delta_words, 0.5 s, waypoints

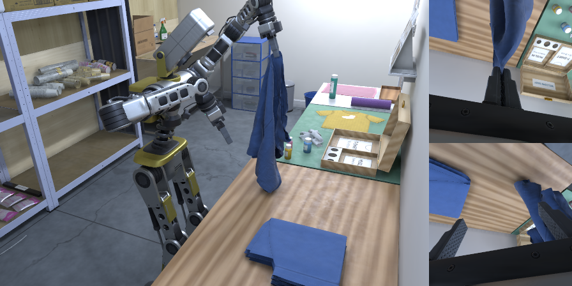R 20 540 1194, 42 90 12, -26 -1 97, 110. L 231 303 1401, 30 94 -15, 43 0 90, 3. Base. Camera 893, -1 44 90, 100 3 0

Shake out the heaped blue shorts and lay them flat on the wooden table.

R right 0 L up 1 tipaway 0 close 2
